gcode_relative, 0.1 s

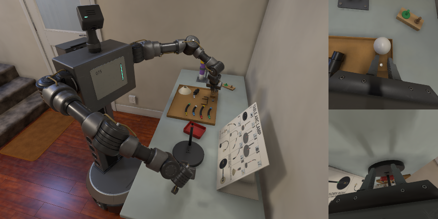R 620 -25 52, -24 63 -74, -93 -36 -1, 44. L 441 737 61, -9 53 -84, 99 16 0, 24. Base. Camera 858 -533 863, -46 64 -62, 81 59 0

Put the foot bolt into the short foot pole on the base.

T2 G91 G1 X0.4 Y-2.3 Z-6.3 A0.1 B-0.3 C-0.2 S24.0
